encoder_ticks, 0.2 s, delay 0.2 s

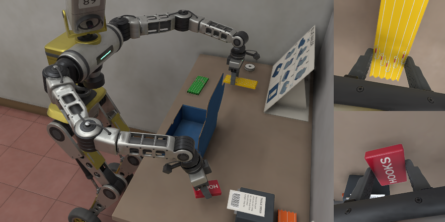R joints 81 37 -82 56 -91 68 -17, 641 -274 69, 31 20 -93, -55 83 0, 56. L joints 89 48 -96 57 93 -84 10, 552 403 67, 0 0 -100, 1 -100 0, 57. Torso joints 353. Base. Camera 833 -992 985, -32 71 -63, 91 41 -1
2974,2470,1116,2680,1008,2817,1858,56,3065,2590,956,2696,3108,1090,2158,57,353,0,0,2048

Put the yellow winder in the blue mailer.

2997,2621,1149,2923,1059,2895,1780,50,3121,2645,987,2930,3100,1014,2111,51,353,0,0,2048
